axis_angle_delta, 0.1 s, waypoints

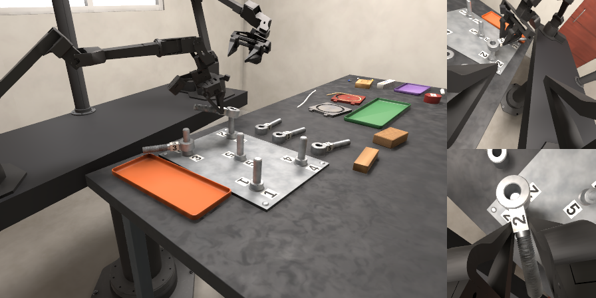R 370 84 95, 22 24 -95, 77 -64 1, 19. L 307 295 215, -5 -88 -47, -98 -5 20, 66. Camera 878 -654 394, -50 75 -43, 83 55 -1

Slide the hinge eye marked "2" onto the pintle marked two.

right position: 0.0 0.0 -0.2; rotation: 0.84 -0.54 0.04 1.3; gripper: 0.9
left position: 0.0 0.0 0.0; rotation: -0.44 -0.30 0.85 0.1
